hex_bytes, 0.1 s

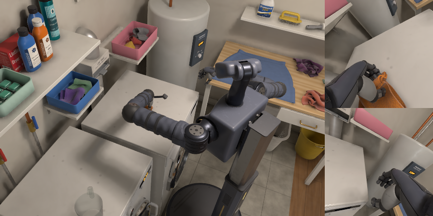R 340 1238 1499, -24 97 8, -58 -21 79, 42, tips 15 19 124, 21 75 125, 4 75 125, -13 76 122, -27 78 109. L -8 1348 1333, 0 100 -4, 8 -4 -100, 34, tips 15 -24 124, 21 -72 125, 4 -72 125, -12 -72 122, -28 -74 109. Base. Camera 2224, 4 71 70, 100 -6 0

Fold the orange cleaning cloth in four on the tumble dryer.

8008008008008008008FA80080080080080080080080080080080080080080080080881D8058008008007EF8008227F8800800800800800800800800800800800800800800800
